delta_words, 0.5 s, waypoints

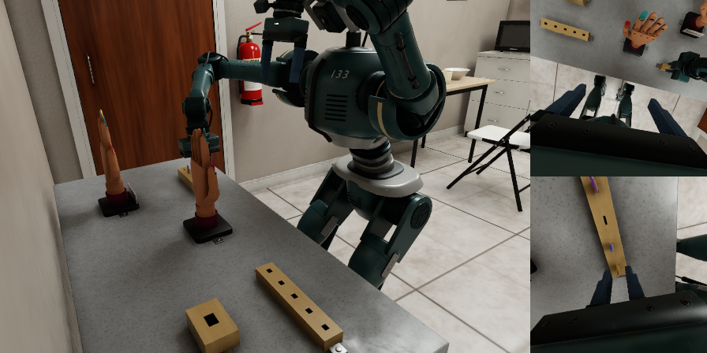R -203 443 1040, 0 100 -1, 86 1 51, 24. L 29 126 888, -16 98 -11, -55 0 84, 109. Base. Camera 510, -1 40 92, 100 3 0

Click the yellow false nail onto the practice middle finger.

R down 8 ccw 1 close 24 L left 1 up 1 B500500500
